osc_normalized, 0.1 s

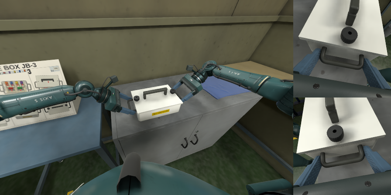R 509 -228 94, -13 74 -66, 98 18 0, 89. L 463 28 94, 13 -75 -65, -99 -17 1, 89. Base. Head -7 41. Camera 114 -10 446, 75 -9 -66, -12 -99 0

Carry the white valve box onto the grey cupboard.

[0.050, 0.071, -0.024, 0.000, 0.000, 0.000, -0.43, 0.048, 0.071, -0.023, 0.000, 0.000, 0.000, -0.43, 0.000, 0.000, 0.000, 0.000, 0.000]
